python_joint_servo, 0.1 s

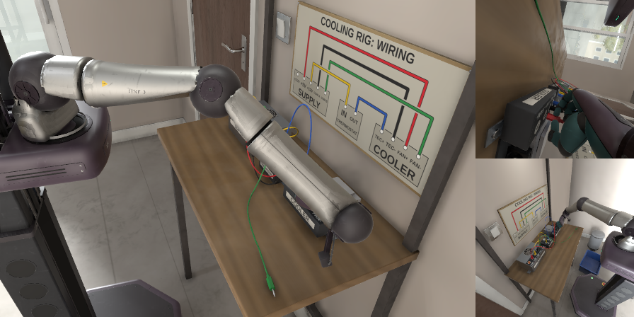R joints 23 89 -29 40 -97 -105 -29, 637 -139 65, 63 60 -50, -69 72 0, 0, tips 16 35 105, 19 57 108, 7 45 62, -10 43 56, -22 42 51. Torso joints 817. Base. Camera 269 -743 660, 20 79 -58, 97 -25 0
arm.servo_j([0.398, 1.560, -0.501, 0.696, -1.698, -1.838, -0.504])
arm.gripper.move(0.000)
arm.move_thumb(0.016, 0.035, 0.105)
arm.move_index(0.019, 0.057, 0.108)
arm.move_middle(0.007, 0.045, 0.062)
arm.move_ring(-0.010, 0.043, 0.056)
arm.move_little(-0.022, 0.042, 0.051)
torso.move(0.817)
base.move(0.000, 0.000, 0.000)

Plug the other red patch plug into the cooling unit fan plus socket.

arm.servo_j([0.407, 1.592, -0.498, 0.658, -1.694, -1.828, -0.493])
arm.move_thumb(0.020, 0.051, 0.097)
arm.move_index(0.022, 0.041, 0.097)
arm.move_middle(0.007, 0.044, 0.063)
arm.move_ring(-0.011, 0.043, 0.055)
